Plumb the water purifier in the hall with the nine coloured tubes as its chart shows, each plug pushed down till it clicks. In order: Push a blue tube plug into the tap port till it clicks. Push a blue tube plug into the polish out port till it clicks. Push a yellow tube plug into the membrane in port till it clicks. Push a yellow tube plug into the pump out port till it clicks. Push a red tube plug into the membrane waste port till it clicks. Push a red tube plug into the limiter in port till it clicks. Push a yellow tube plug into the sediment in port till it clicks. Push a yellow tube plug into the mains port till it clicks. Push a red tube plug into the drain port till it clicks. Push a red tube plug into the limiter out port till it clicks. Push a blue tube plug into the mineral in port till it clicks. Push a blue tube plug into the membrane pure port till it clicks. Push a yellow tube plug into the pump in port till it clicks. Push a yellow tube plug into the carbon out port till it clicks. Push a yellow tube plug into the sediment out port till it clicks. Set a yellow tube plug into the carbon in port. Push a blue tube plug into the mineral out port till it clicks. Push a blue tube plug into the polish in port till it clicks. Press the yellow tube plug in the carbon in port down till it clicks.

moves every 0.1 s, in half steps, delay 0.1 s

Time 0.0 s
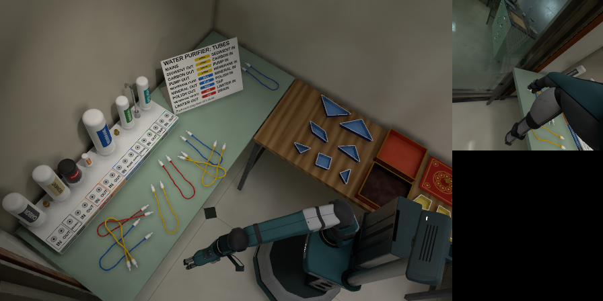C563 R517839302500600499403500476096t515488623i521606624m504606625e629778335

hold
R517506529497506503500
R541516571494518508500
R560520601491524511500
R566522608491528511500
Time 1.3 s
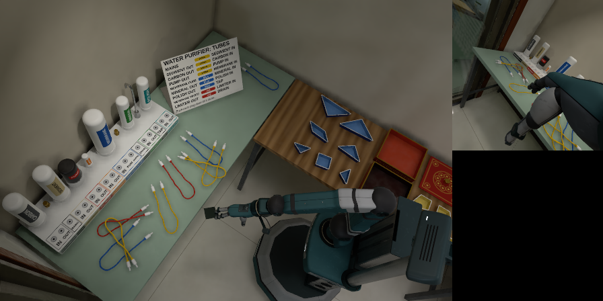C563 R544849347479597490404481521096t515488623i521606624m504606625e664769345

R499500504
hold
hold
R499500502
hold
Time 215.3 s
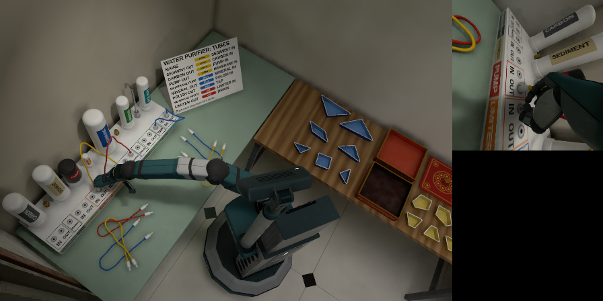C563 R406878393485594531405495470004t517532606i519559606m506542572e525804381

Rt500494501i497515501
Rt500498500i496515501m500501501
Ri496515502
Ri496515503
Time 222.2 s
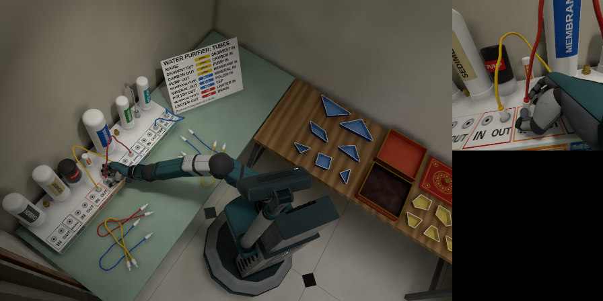C563 R405878397431558458443491582014t517526606i517567608m506544574e529799385

hold
Rt500505500i500495500
hold
Ri501495500
Ri501495500m500500501
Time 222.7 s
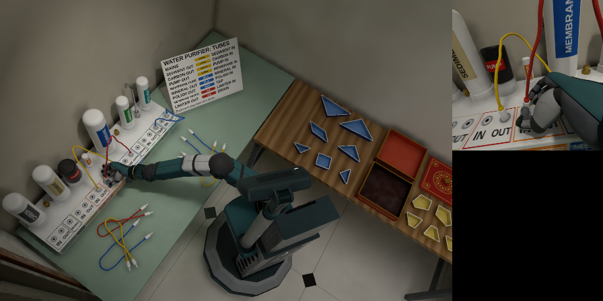C563 R405878397431558458443491582008t517530607i518563608m506544574e529799385

Rt501502500i501495500
Rt500498500i500495500
Rt500496500i500495500
Rt500502499i500497499m500500499
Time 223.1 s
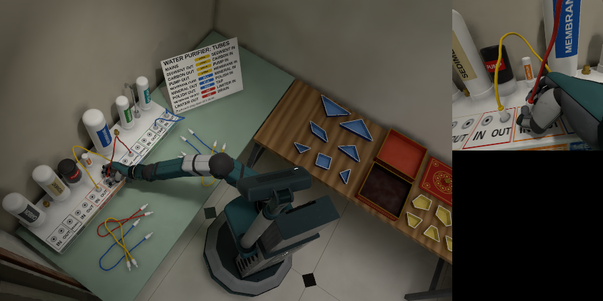C563 R405878397431558458443491582006t517530607i518557608m506544575e529799385

Rt501511496i502492495m500500497
Rt502518492i503488491
Rt502518491i503486491m500500497
R496502495t501517491i503486491m500500497
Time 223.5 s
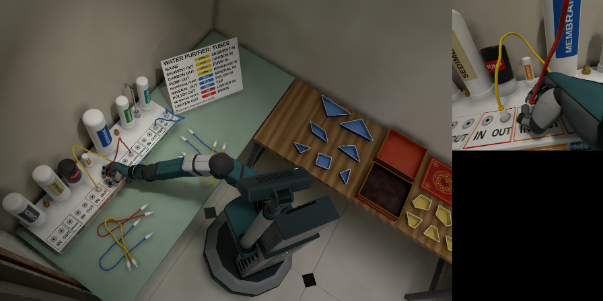C563 R405878397431558458443491582001t519533606i519555607m506544571e529799385

Rm500500497
Rt501516492i503486492m500500497
Rt500516492m500500497
Rt500515492m500500497
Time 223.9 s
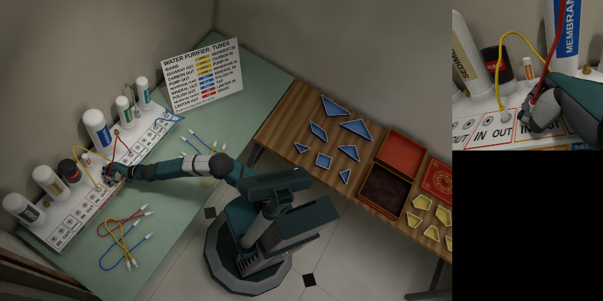C563 R404877396431558457443491582000t521537605i520550605m506545567e529800385

Rt499515492i503488493m500500497
hold
hold
Rt499516491i503487492m500500499
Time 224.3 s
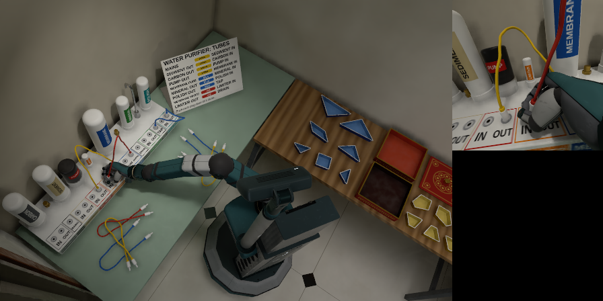C563 R404877396430558457443491582000t522539605i520549606m506545563e529799385

Ri503487491
hold
Rt499516490i503486490
hold
Rt499514492i503489492m500499501
Rt497503497i500501498m500498504
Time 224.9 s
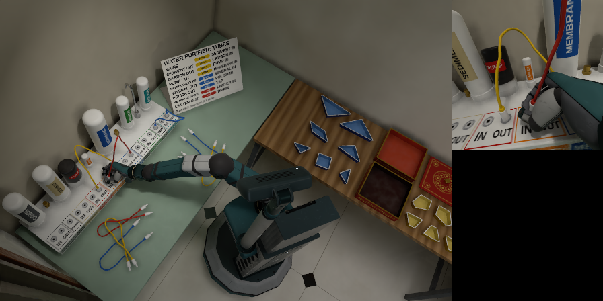C563 R404877396430558457443492582000t522540606i520549606m506545562e529799385

Rt496491501i498514501m500499506
Rt496488500i498515501m500499507
Rt495485500i498517501m500499507
Rt496489500i499509501m500500505
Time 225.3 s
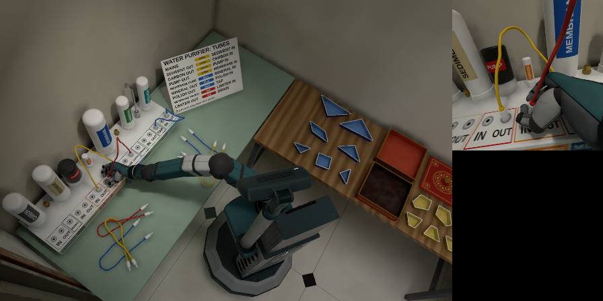C563 R404878396431558457443492582008t519530606i518562607m506544569e529799385

Rt498494500m500500505
Rt500499500m500501507
Rt501502500m500500506
hold
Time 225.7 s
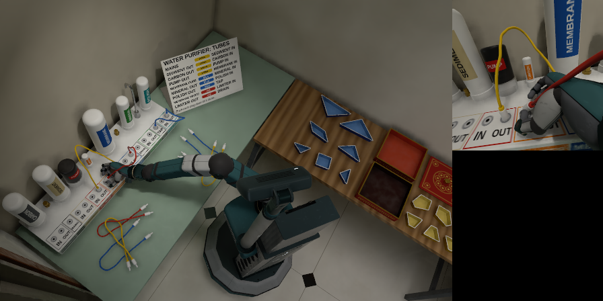C563 R404878396431559458443491582018t517523606i517568608m506544576e529800385

R501502498m500500502
R506500500t500501500
R509500502
R509500502
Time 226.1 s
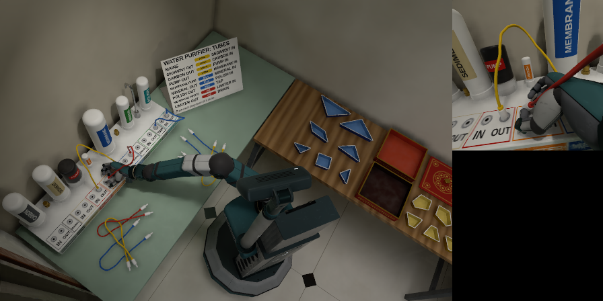C563 R405878397431559458443491582016t517525606i517569608m506544579e529799385

R507500502m500500499
hold
R501500498498500501500m500500498
Rm500500498
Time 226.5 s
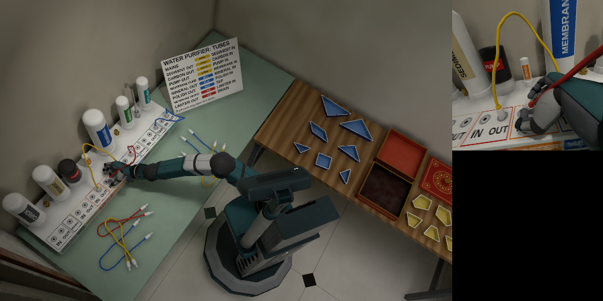C563 R407878398431559458443491582016t517525606i517569608m506544578e530798385

R499500498m500500497
Rm500500497
Rm500500497
Rm500500497
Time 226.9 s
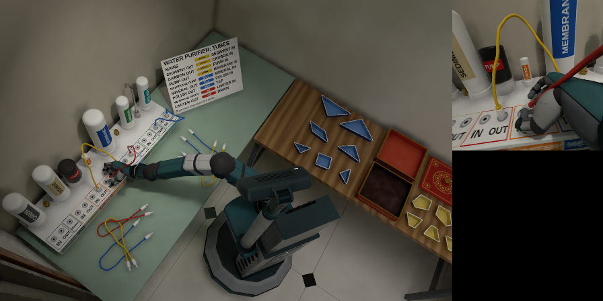C563 R407878398431559458443491582016t517525606i517569608m506544575e530798385

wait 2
Rt500501500i500498500m500499500
R501506498t500502500i500498499m500499501
R501510498t500504499i500496498m500500499
R501512498t500501500i500499500m500500501
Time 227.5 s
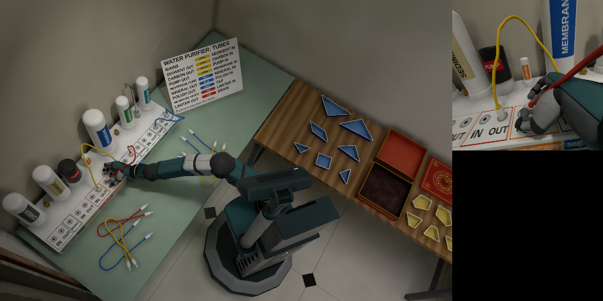C563 R407878398431559458443491582014t517526606i517567608m506543573e530798385

R501512498t500502499i500497499m500500499
Rt500499501i500501501m500500502
Rm500500502
hold
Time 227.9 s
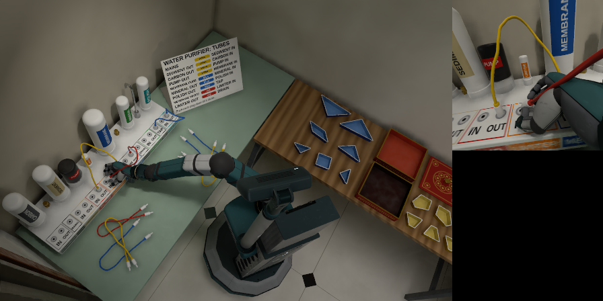C563 R407879398431559458443491582011t517528606i518566607m506543573e529799385

Rt500499500m500500502
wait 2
R498504494m500501500
hold
Rm500500499
hold
Rm500500499
hold
R500502494503496497500
R503500495514492492500
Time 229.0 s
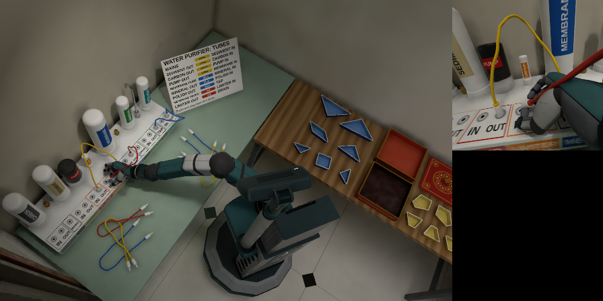C563 R407879398431559459443491582013t517527606i518567608m506544575e529799385

R503498495512492492500
R501496496505496496500
Rm500499499
hold
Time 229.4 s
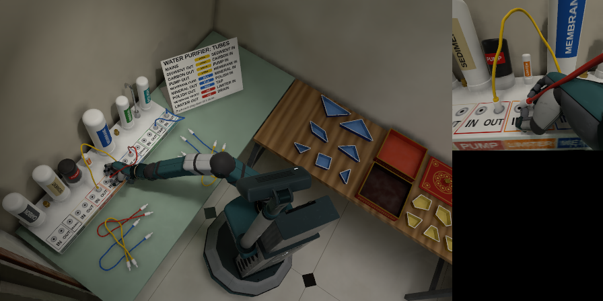C563 R408880398436566461439488578013t517527606i518567608m506544574e530798385

hold
Rt500505500i500495500
Rm500500501
Ri500495500
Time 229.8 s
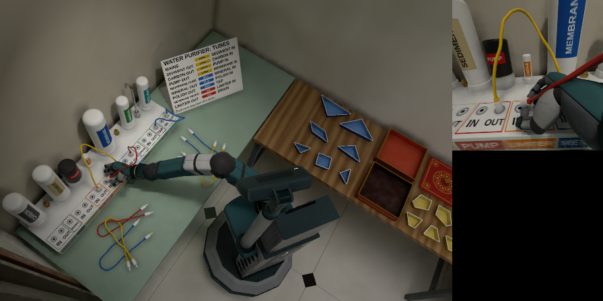C563 R408880398436566460439488578010t517529606i518564608m506543573e530798385

Ri501495500
Ri501495500
Rt501502500i501495500
Rt500501499i500497498
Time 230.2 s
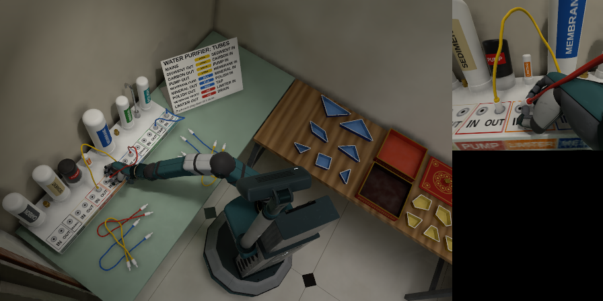C563 R408880398436566460439488578005t517532607i518559608m506543574e530798385

Rt501509496i501490495m500500498
Rt502516492i503485491m500500497
Rt502517491i503484490m500500497
Rt502517491i503484489m500500497
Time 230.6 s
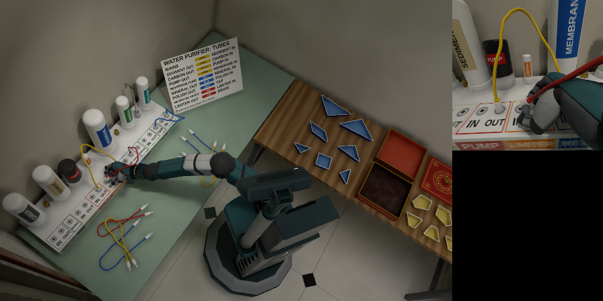C563 R408880398436566460439488578002t518534606i518558608m506543571e530798385

Ri504483489m500500497
Rm500500497
Rm500500497
R503490497
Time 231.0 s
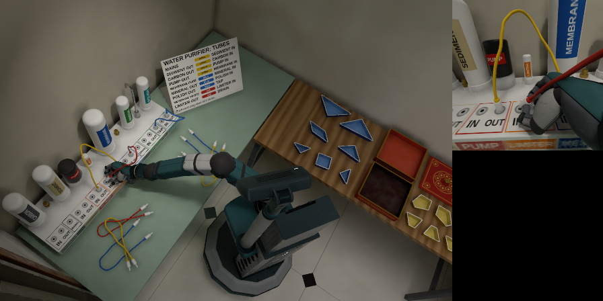C563 R408880398436566460439488578002t517534606i518558608m506543568e530798385

R505480496t502517491m500500497
R503480495501498498500
R499488496503498497500
R497494497505496495500t502517490m500501498
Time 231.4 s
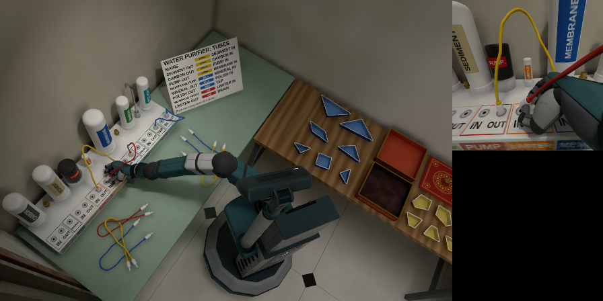C563 R408877397437566460439488578001t517534606i518558609m506543565e531796385

R499496498507494490500
R498496499509494489500
R496496499511492487500m500501499
R496498499511492487500
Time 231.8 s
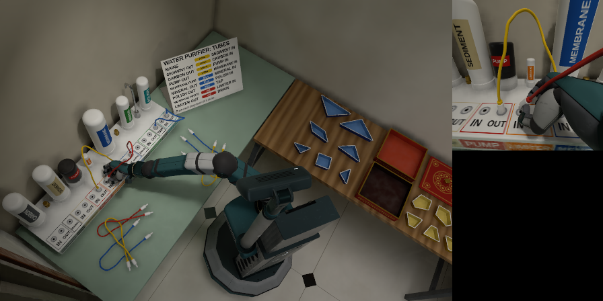C563 R408876397443573462435488575002t517534606i518558609m506544563e532796385

R496496499511492487500
R496496499512490484500
R496496499512490484500
R496496499510490485500
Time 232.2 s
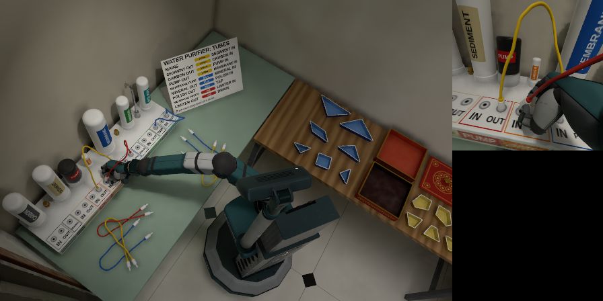C563 R407876397454582465428489569002t517534606i518558609m506545563e531797385

R496496501511490487500
R498498501511490487500
R498500499509490487500
R497500497509490487500
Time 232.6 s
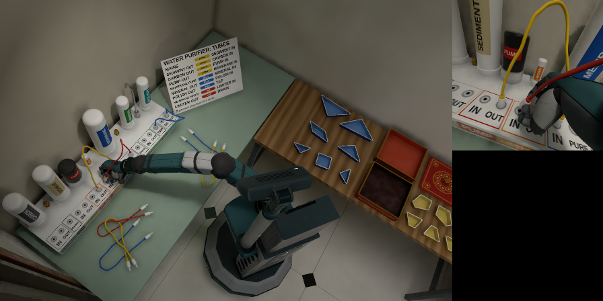C563 R407876397465588468423492563002t517534606i518558609m506545563e530798385

R496498499509490487500
R496498499509490487500
R498498499509490487500
R498498499509488487500
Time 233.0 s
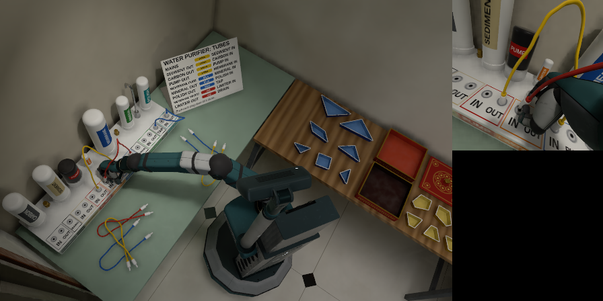C563 R407876396477593472417496556002t517534606i518558609m506545563e528801385

R498498499509488489500
R496500499507488490500
R497498497507490488500
R497500497507490488500
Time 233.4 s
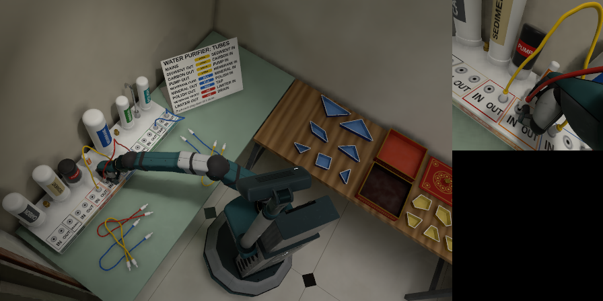C563 R406876396489596476412501548002t517534606i518558609m506545563e524805385

R498500499507488488500
hold
R499498498501496498500
hold
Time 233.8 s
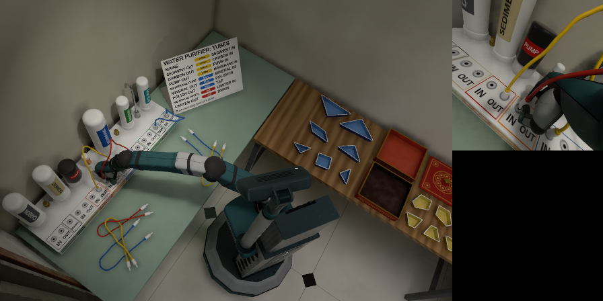C563 R406876396495598479410505543002t517534607i518558609m506545563e522808385

hold
hold
hold
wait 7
R499506504
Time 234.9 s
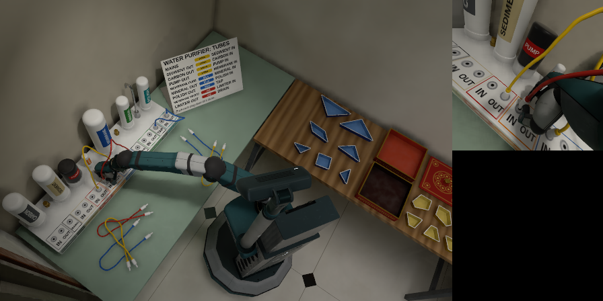C563 R406876396495598479410505543002t517534607i518557608m506545563e522808385

R500512506
R499508504500500500500
hold
hold
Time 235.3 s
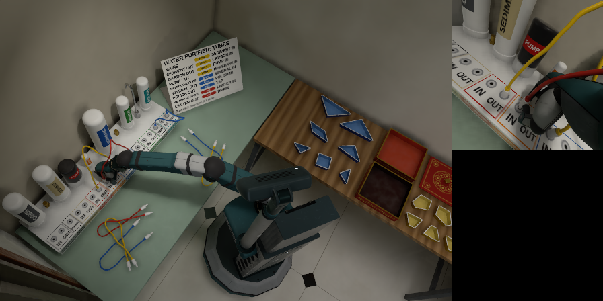C563 R406877397495598479410505543002t517534607i518557608m506545563e522809385

R501500502
hold
hold
R500500500
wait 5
R500502500
R500504500
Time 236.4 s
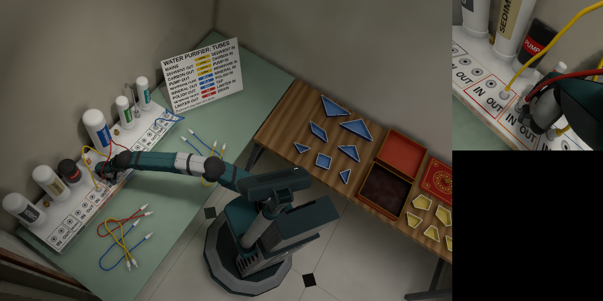C563 R406878397495598479410505543002t517534607i518557608m506545563e522809385

R498506501
R498504501
R502504499
R504504499
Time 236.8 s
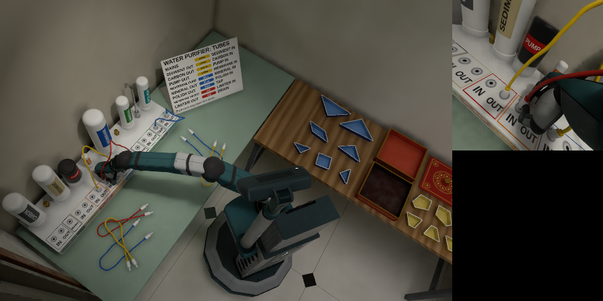C563 R405878397495598479410505543002t517534607i518557608m506545563e521809385

R502504501
R502504501
R502506501
R502506499500500500500
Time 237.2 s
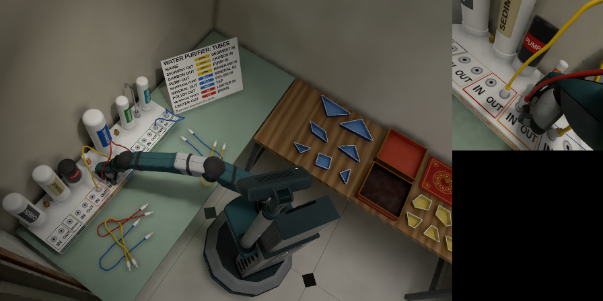C563 R406879397495598479410505543002t517534607i518557608m506545563e522809385

R502508499506494507500
R504506499510488514500
R504506499510490512500
R504504499508492506500
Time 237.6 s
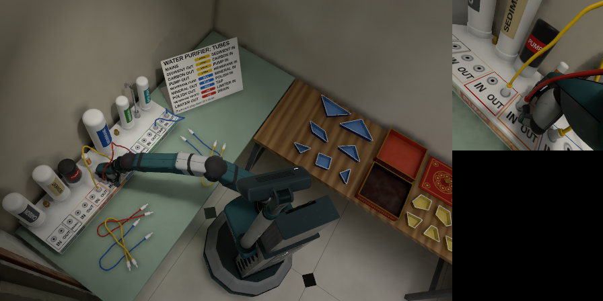C563 R406880397490598483408497539002t517534607i518557608m506545563e523807385

R502504499
hold
hold
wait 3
R500506500
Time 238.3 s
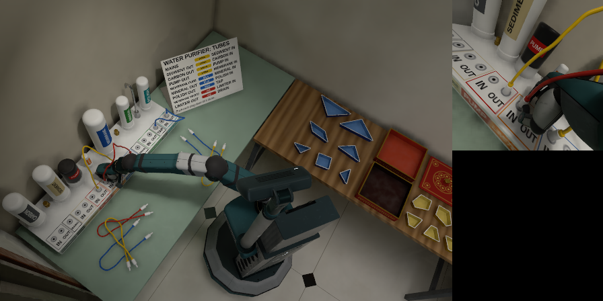C563 R406880397489598485407495536002t517534607i518557608m506545563e524805385

R500510500
R500512500
R501516502
hold
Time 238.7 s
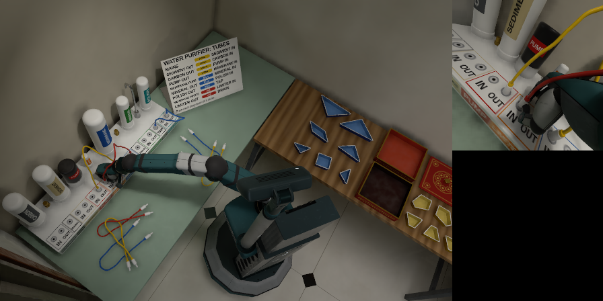C563 R406880397488598485407494536002t517534606i518557608m506545563e524806385

hold
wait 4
R500508500t501509495i502491495
R500504500t501500500i500499500
Rt500498500i500502500
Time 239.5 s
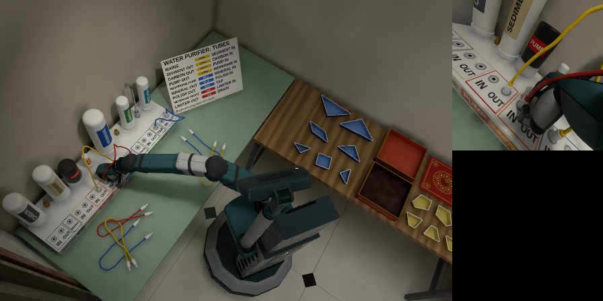C563 R406880397488598485407494536002t517534606i518557608m506545563e524806385

R502502499t500495502i499504500
R500500500497506503500t500494499i499510500m500499503
R500498500491512505500t500495501i499509499m500499506
R501498502488514508500t500498499i500505499
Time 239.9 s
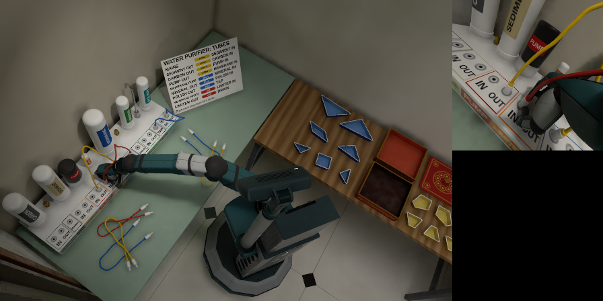C563 R406881396487598482409495540012t517528606i517566608m506544566e524805385

R500498500488514508500m500500506
R500496500488514508500i500499500m500500506
R500498500487514506500
R502498499487514506500
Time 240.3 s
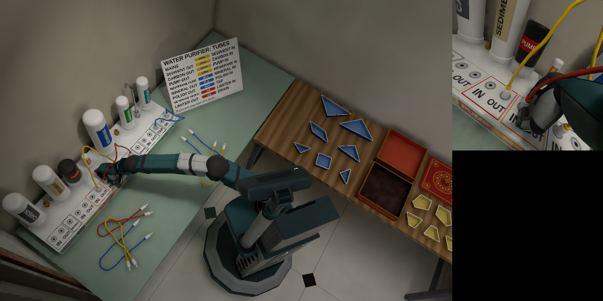C563 R405880396480595477413494549012t517528606i518567607m506543572e525804385

R502498499488514508500m500500501
R500498500488514508500
R500498500488514508500
R500500500488514508500
